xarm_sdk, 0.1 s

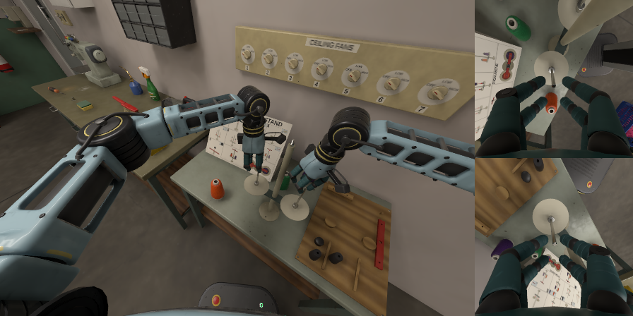R 421 -173 260, 6 10 -99, -39 92 7, 16, tips 18 -16 131, 19 17 131, -19 16 131, -19 -16 131. L 490 -26 257, -6 -10 -99, -99 13 5, 23, tips 18 20 131, 19 -20 132, -19 -18 131, -19 18 131. Base. Camera 134 5 672, 68 6 -74, 8 -100 0
right.set_servo_cartesian([421.1, -172.7, 259.5, 175.8, 5.2, -157.4])
right.set_gripper_position(123)
right.move_thumb(18.1, -15.6, 130.7)
right.move_index(18.6, 16.7, 130.9)
right.move_middle(-18.6, 16.0, 130.7)
right.move_ring(-18.6, -16.2, 130.8)
left.set_servo_cartesian([489.9, -25.5, 256.7, 177.2, -6.4, -97.2])
left.set_gripper_position(178)
left.move_thumb(18.5, 19.7, 131.3)
left.move_index(18.6, -19.9, 131.7)
left.move_middle(-18.6, -18.2, 130.9)
left.move_ring(-18.6, 18.2, 130.9)
base.move(0.0, 0.0, 0.0)

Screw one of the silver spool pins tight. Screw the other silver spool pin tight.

right.set_servo_cartesian([413.9, -164.8, 260.5, 179.7, 6.6, -121.7])
right.set_gripper_position(119)
right.move_thumb(18.1, -15.8, 130.7)
right.move_index(18.6, 15.8, 130.6)
right.move_middle(-18.6, 16.6, 130.6)
right.move_ring(-18.6, -16.8, 130.8)
left.set_servo_cartesian([478.7, -27.5, 257.7, 174.0, -3.5, -61.3])
left.set_gripper_position(140)
left.move_thumb(18.4, 17.7, 131.1)
left.move_index(18.6, -17.1, 130.7)
left.move_middle(-18.6, -17.4, 131.2)
left.move_ring(-18.6, 17.9, 131.4)
base.move(-0.2, -0.2, 0.0)
